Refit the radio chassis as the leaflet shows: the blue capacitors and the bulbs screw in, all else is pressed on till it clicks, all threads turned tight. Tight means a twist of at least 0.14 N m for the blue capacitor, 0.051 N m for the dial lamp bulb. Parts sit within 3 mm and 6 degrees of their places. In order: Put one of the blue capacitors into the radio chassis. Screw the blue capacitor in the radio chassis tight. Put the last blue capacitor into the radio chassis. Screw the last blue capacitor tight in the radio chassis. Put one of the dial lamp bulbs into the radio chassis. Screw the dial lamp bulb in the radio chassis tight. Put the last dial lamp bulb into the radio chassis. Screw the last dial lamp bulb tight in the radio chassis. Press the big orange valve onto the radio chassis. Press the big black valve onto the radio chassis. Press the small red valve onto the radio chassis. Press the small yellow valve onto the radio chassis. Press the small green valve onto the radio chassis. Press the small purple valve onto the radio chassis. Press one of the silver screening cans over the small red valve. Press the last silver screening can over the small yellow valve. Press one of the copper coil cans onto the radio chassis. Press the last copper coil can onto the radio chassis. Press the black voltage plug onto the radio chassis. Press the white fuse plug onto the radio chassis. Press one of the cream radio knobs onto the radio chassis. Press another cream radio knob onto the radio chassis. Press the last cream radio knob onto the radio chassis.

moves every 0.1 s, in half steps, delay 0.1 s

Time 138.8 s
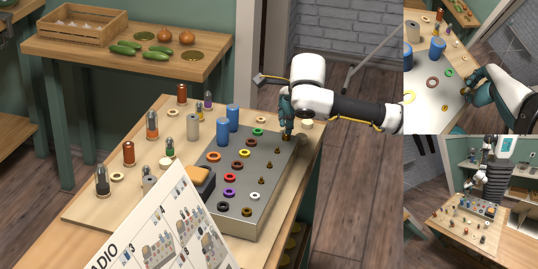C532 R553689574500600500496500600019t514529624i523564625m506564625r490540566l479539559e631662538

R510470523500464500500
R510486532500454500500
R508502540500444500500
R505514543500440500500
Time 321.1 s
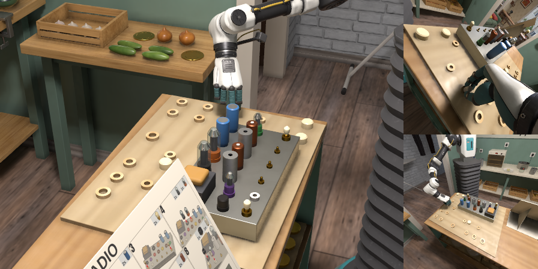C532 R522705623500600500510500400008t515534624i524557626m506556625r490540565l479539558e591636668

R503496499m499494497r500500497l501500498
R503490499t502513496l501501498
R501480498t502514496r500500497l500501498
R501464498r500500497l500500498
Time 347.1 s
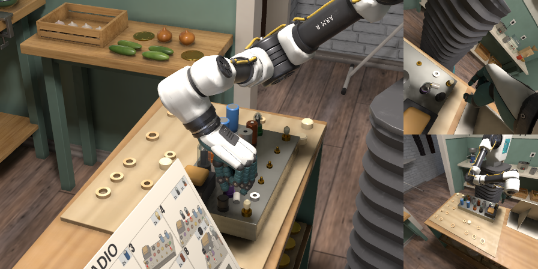C532 R518677496498600494596500471011t515528625i515565626m506543575r490540566l478539559e541638564

R514534565500480500500
R510532550500484500500
R504524531500490500500
R502518517
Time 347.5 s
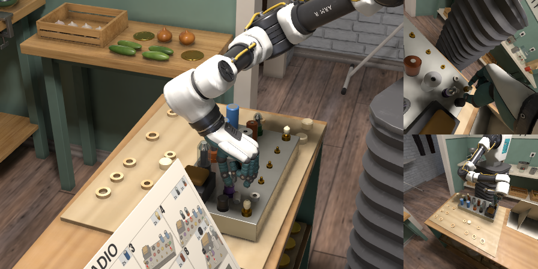C532 R520684510499600493599500486011t515528625i515565626m506543575r490540566l478539559e542629577

R502510505500498500500
hold
hold
hold
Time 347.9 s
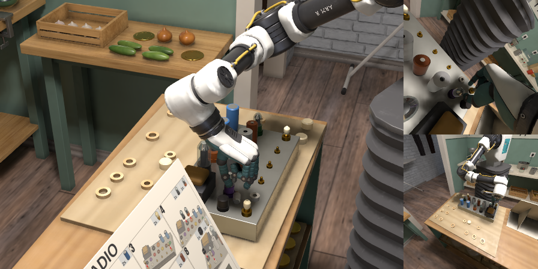C532 R520686511499600493599500487011t515528625i515565626m506543575r490540566l478539559e542630577

R502504496
R500512496
R500520496
R499526493
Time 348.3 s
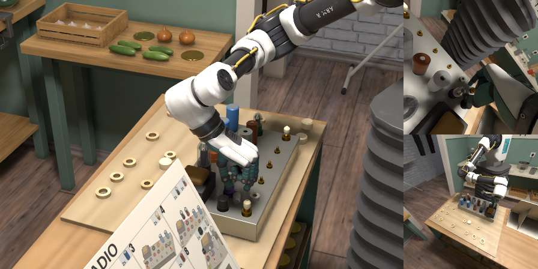C532 R520688511499600493599500487011t515528625i515565626m506543575r490540566l478539559e543632576

R500528496
R500526496t500506500i500494500
R501520498
R501514498i501494500
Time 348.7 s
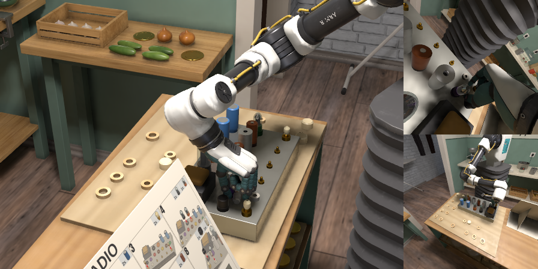C532 R520694511499600493599500487005t515532625i515561626m506543575r490540566l478539559e547638572

Rt500505500i501493500
Rt500503499i501495499m500500499
Rt501509497i501490496m500500497r500501498l501501498
Rt501514495i502485494r500500497
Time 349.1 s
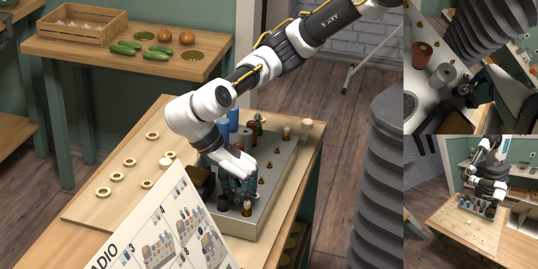C532 R520695511499600493599500487004t515533625i516560626m506543574r490540566l478539559e548639571

Rt501515495m500500497r500500497l501501497
Rt502516495m500500497r500500497
Rm500500497r500500497l500500498
R503496499m500500497r500500497l500500498
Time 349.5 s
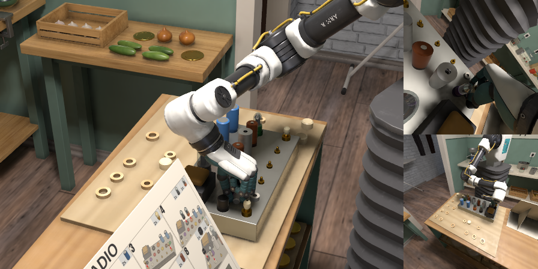C532 R520695511499600493599500487003t515533624i516559626m506544570r490540562l479540556e548639571

R504494497m500500497r500500497l500500498
R504490497
R504484497i503485495m500500497r500501497l500501498
R503480499
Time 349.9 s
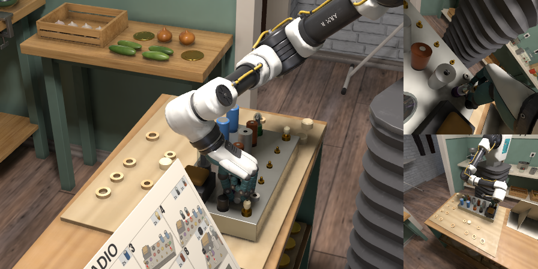C532 R520694511499600493599500487003t515533624i516559626m506544567r490540559l479540554e548639572

R504476497m500500497l500501498
R504470497
R501464498m500501498r499501499l500501499
R501458498
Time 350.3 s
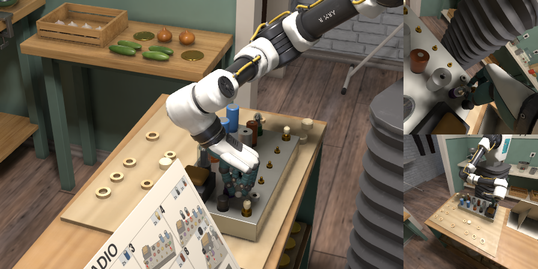C532 R521690511499600493599500487003t515533624i517559626m506544564r490541557l478541552e545635574

R501456498
R501454498m500500499r500502499
R501454498
R501458498
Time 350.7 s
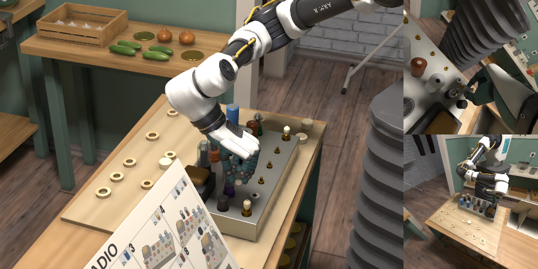C532 R521682511499600493599500487003t515533624i517559626m506545563r490543556l478542551e541627578

R503466499501500498500
R503476499
hold
hold
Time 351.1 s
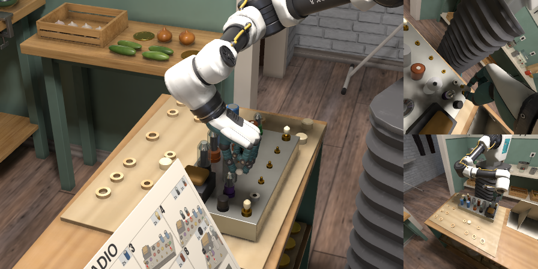C532 R521676511499600493599500487003t515533624i517559626m506545563r490543556l478542551e537620580

R501498498
Rt503515495
hold
hold
hold
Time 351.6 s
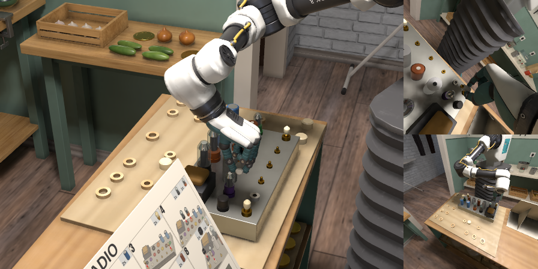C532 R521676511499600493599500487003t516534624i517559626m506545563r490543556l478542551e536619580

R499498497
hold
hold
hold
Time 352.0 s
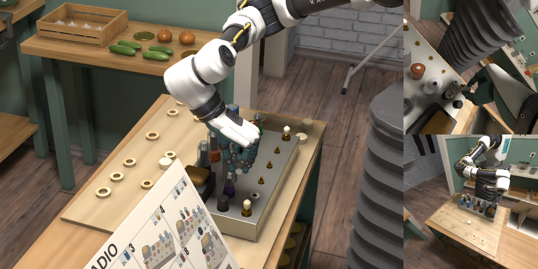C532 R521676511499600493599500487003t516534624i517559626m506545563r490543556l478542551e537620580

R498494495500504500500
R494492490500510500500
R487492486500518500500
R481496481499526502500
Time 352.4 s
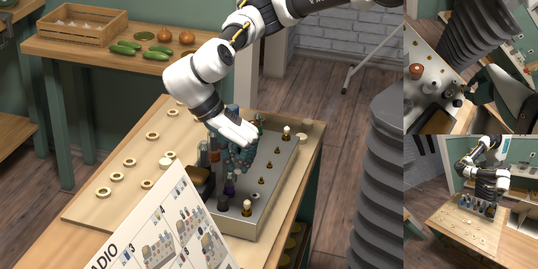C532 R519675509499600493598500481003t516534624i517559626m506545563r490543556l478542551e536619580

R474500476499536502500
R470504471499544502500
R464508470498552499500
R459510470497558501500
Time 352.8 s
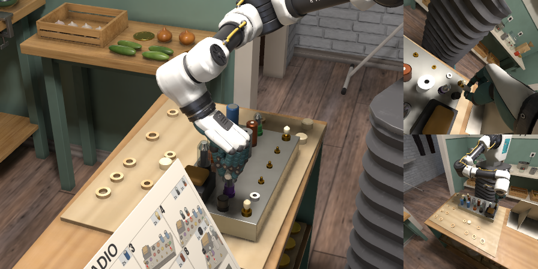C532 R513676504497600493589500455003t516534624i517559626m506545563r490543556l478542551e536618580

R454514472499564502500
R453514473499566502500
R453516478499568502500
R453516482499570502500
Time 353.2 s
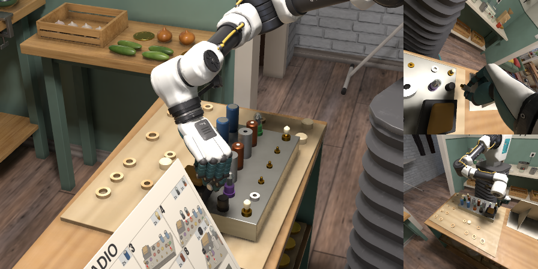C532 R504680500494600495562500421003t516534624i517559626m506545563r490543556l478542551e536617581

R452516489498570504500
R453516491498568504500
R454516497498568504500
R455518499499568502500t503515495
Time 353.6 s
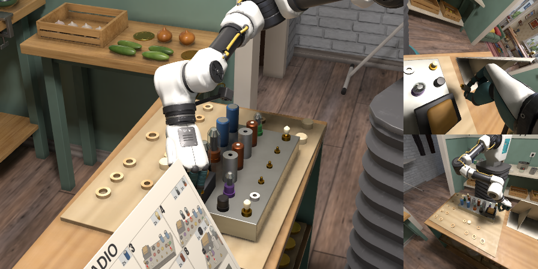C532 R495683498492600498525500403003t516534624i517559626m506545563r490543556l478542551e537615583

R456518507501570503500
R456518511501570503500
R458516516501568503500
R456518520501568503500
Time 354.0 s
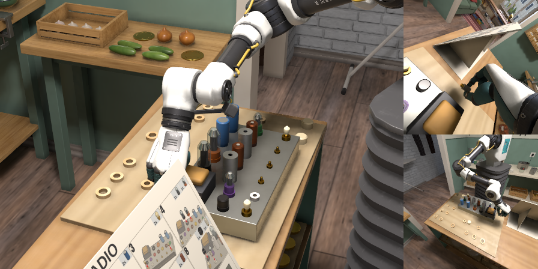C532 R486686500491600502479500402003t517534624i517559626m506545563r490543556l478542551e542621585

R455518526503570504500
R456520529503570504500
R458522534503568504500
R461528536503564504500
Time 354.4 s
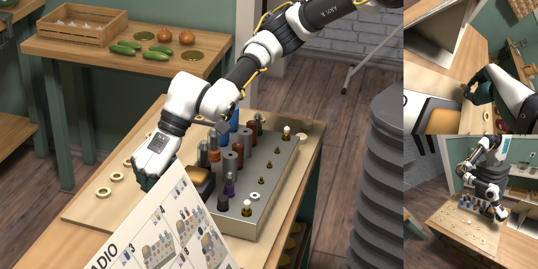C532 R476691507492599507434500425003t517534624i517559626m506545563r490543556l478542551e550634580

R466534536504556502500
R471538535502550501500
R477540527502538501500
R486540518502526501500
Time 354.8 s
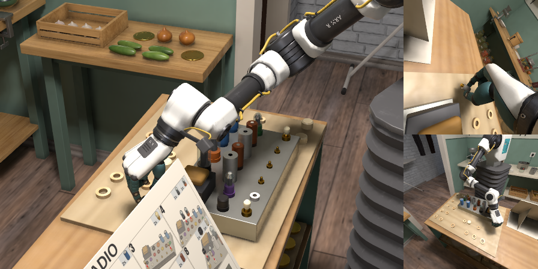C532 R470698513495599510413500452003t517534624i517559626m506545563r490543556l478542551e554642573

R494534508504514502500
R498524504
R500516500
R500514500
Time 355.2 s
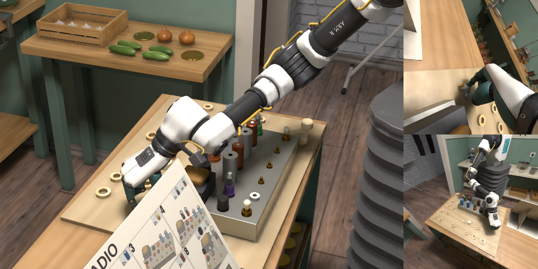C532 R469704515495599511410500457003t517534624i517559626m506545563r490543556l478542551e556646569

R501510498
R501508498
R503506499
R503506499
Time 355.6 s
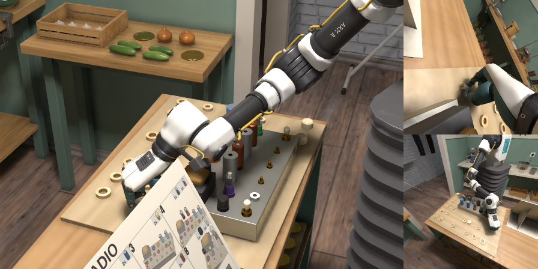C532 R469707515495599511410500457003t517534624i517559626m506545563r490543556l478542551e557648568

R503504499
R501502498
R501500498
hold
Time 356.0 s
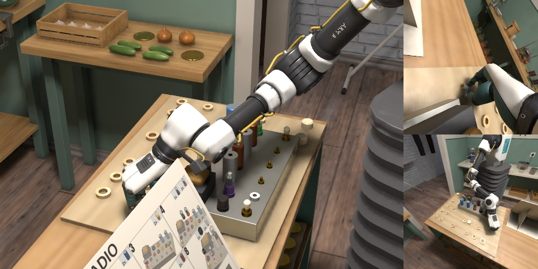C532 R469708515495599511410500457003t517534624i517559626m506545563r490543556l478542551e558648567

hold
Rt501514495i501485494
R501496498t501511497i501488496
Rt500504499i500496499
Rt500499500i501502500
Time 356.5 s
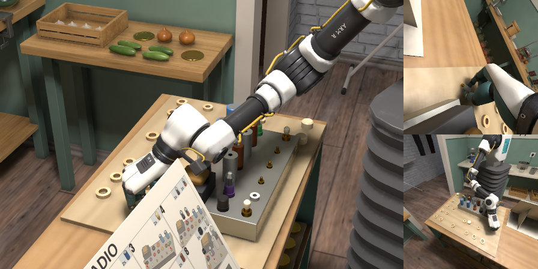C532 R469708515495599511410500457003t517533624i516559626m506545562r490543556l478542551e558648567

Rt500497500i501504500
Rt500495500i500505500
Rt499492500i499508500m500499505r500498504l500498503
Rt499496500i499505500m500499506r500499503l500499503
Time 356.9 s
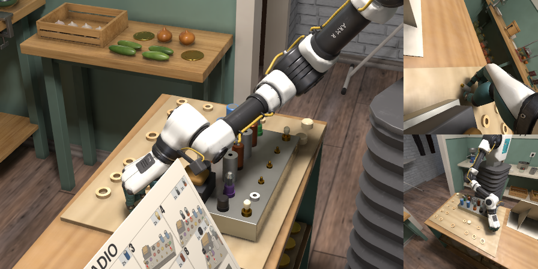C532 R469708515495599511410500457010t517529625i517564626m506545563r490543556l478542551e558648567

Rt499498500m500501507r500498507l500499504
Rt499501500m500500506r500499504
Ri499500500m500500505r500500504l501498504
Rm500499504r500500502
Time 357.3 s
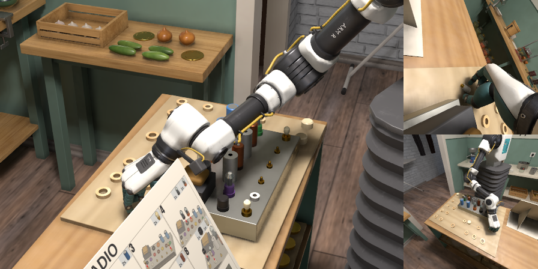C532 R469708515495599511410500457015t516526625i516568626m506544571r490541562l478541556e558648567

Rr500500502l501499503
Rr500500502
Rr500500502
Rr500499501
Rr500499501
R501498498498500499500
R500498500496500498500
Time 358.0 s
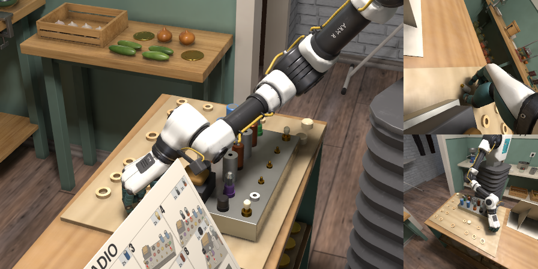C532 R469708515495599511410500457014t516526625i515568626m506543574r490540566l479539559e558648567

R502496501493500496500
R502496501487500495500
R500496500481502493500
R499496502478502491500
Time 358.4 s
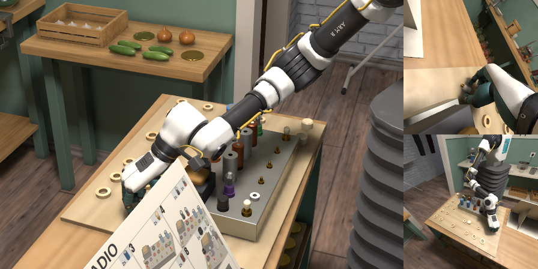C532 R469708515497600507410500457014t516526625i515568626m506543574r490540566l479539559e557647569

R501496503473500486500
R500498504467500485500
R500498504464500483500
R500498504462502483500
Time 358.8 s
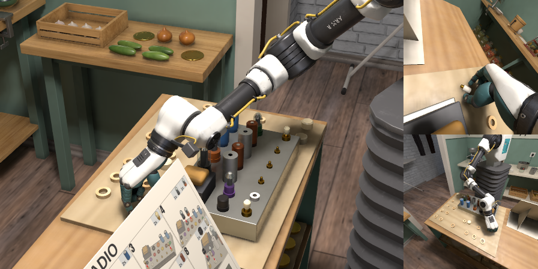C532 R469708515506599486409500458014t515526625i515568626m506543574r490540566l479539559e553639577

R498498504462502483500
R498500504464502482500
R499500502464500483500
R501502503464500483500
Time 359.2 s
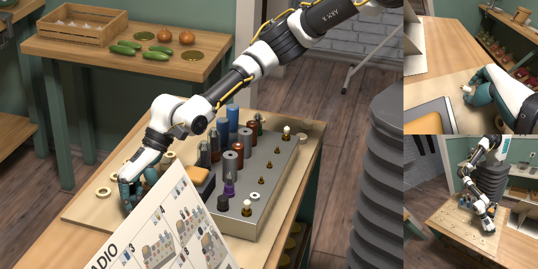C532 R469708515516592465409500458014t516526625i515568626m506543574r490540566l479539559e549634579

R501502503465502484500i500499499
R502502501470502484500
R502502496473500486500t499499500
R502502496479500489500
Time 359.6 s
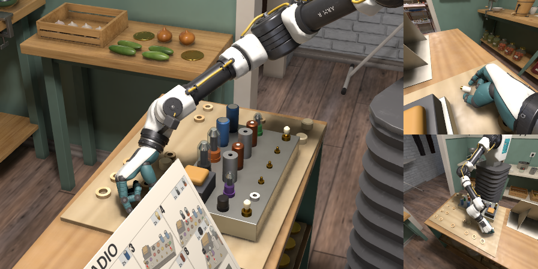C532 R469708515526578443409500459013t516527625i515567625m506543574r490540566l479539559e544632577

R503500495483500494500
R504500497487500495500
Rt498499500
R504498497496500498500
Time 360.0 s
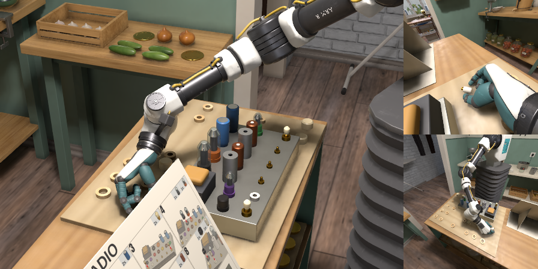C532 R469708515529571435409500459014t516526624i515567625m506543574r490540566l479539559e542633574

hold
hold
R502500496
R500502496t499504500i500497501
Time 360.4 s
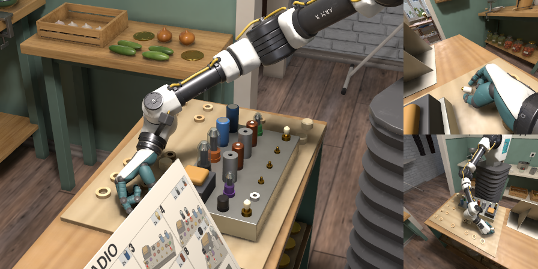C532 R469708515530569434409500459014t515526624i515567625m506543574r490540566l479539559e542633573

Rt500505500
R502502496502502501500i500496500
Rt499505500i500493500
R504502497503500499500t499505500
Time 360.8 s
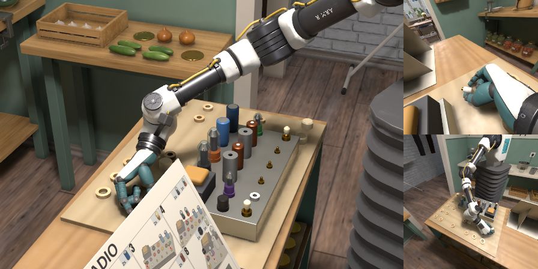C532 R468708515529569434408500460008t516530625i515564626m506543574r490540566l479539559e542633573

Rt499505500i501493500
R505502498t499505500i501491499
Rt500504498i501492497
Rt500511496i502486495m500500498r500500497l500500498
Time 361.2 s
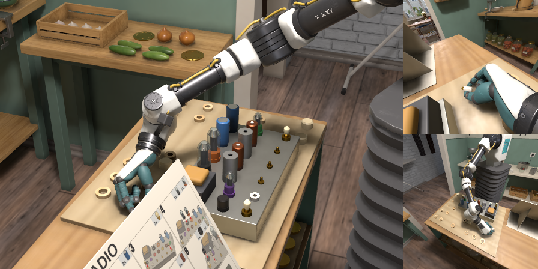C532 R468708515529570434409500460003t516533625i516560627m506543574r490540566l479539559e542633573

Rt501517493i503481492m500500497
Rt501518494m500500497r500500497l501500497
Rm500500497r500500497
Ri503482493m500500497r500500497l501501498
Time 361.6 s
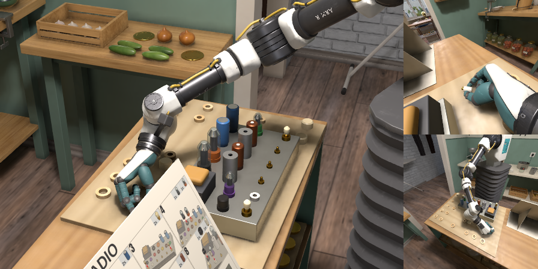C532 R469709515529570435409500460002t516534624i516559626m506544571r490540563l479539557e542633573

Rm500500497r500500497l500500498
hold
Rt500517494m500500497r500500497l500500498
hold
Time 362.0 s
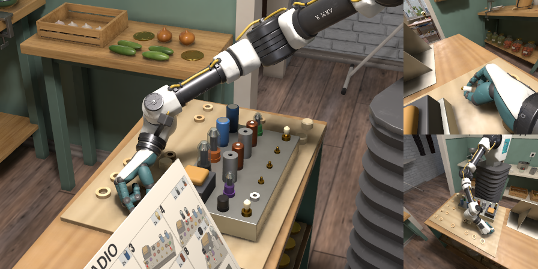C532 R469709515529570435409501459002t517534624i518559626m507544567r490540559l479540554e542633573

hold
R504492497m500500497r500501498l500501498
R504484497502500501500
R501470498507498504500t501514495i501484494m500501498
R502460496514496507500t502509497i500489496m500501499r499501499l500501499
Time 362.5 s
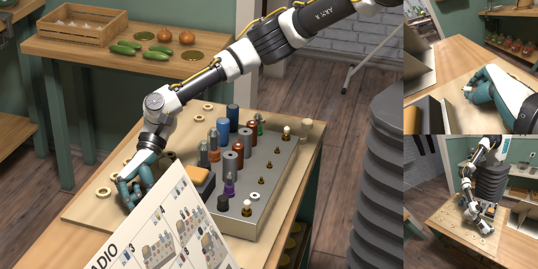C532 R469707515529570435409501459002t515534624i518559626m507544564r491541557l479541552e542631576

R503456495526492511500t502508498i500491497r499502499
R504456493533490515500l500501500
R503458490539484520500
R505460491542482524500i501492498
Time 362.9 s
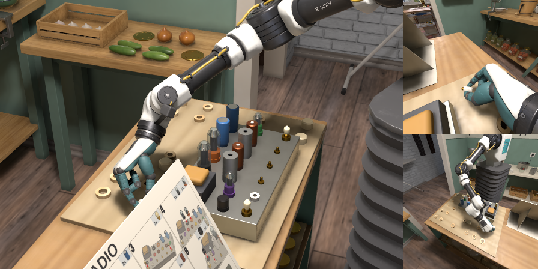C532 R469700515526583450411501454004t516533624i516559626m507545563r490542556l478542551e542624583

R505464489544480527500
R505466489546478528500
R505470489543478529500t501510497i501490497
R505470491543476531500t501508498i501491497
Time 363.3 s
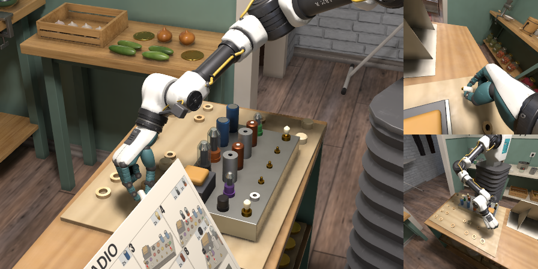C532 R469694514515597480418501442004t516533624i516560626m507545563r490543556l478542551e543622584

R506472492541476534500
R506472492540474536500m500500501
R509474491538474535500t501510497i501490497
R512472490535472536500t501509497i501491497
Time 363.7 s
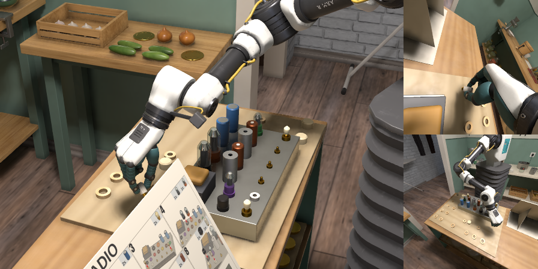C532 R469689514493599508429501430004t516533625i516559626m507545563r490543556l478542551e546627583

R518472487533472537500
R523470485531470536500
R537460476523468530500
R548450468514468521500
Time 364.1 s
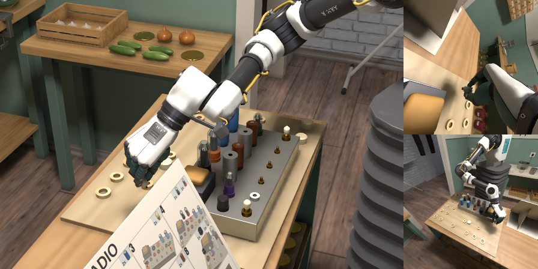C532 R471685513469592523441501419004t516533624i516559626m507545564r490543556l478542551e550631583

R556446461508476511500
R555450459t501510497
R551458461t502512497i502489497m500500499
R543464464t501510497i501491497
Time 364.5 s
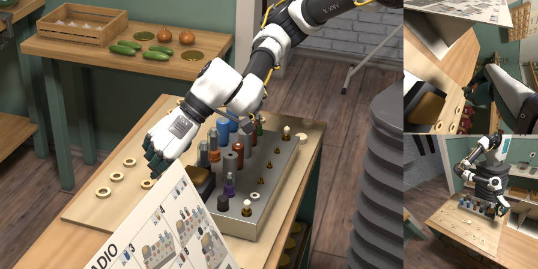C532 R480675506456587524455502411004t516533624i516559626m507545564r490543556l478542551e551629586

R534472473t501509498
R524478479
R513488489500500500500m500500501
R505494494
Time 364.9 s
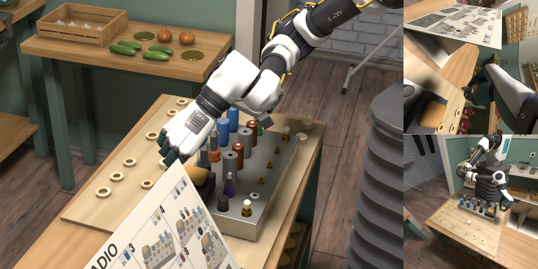C532 R487669501457587524455502411004t516533625i516559626m507545563r490543556l478542551e555636582

hold
R502498496
hold
hold
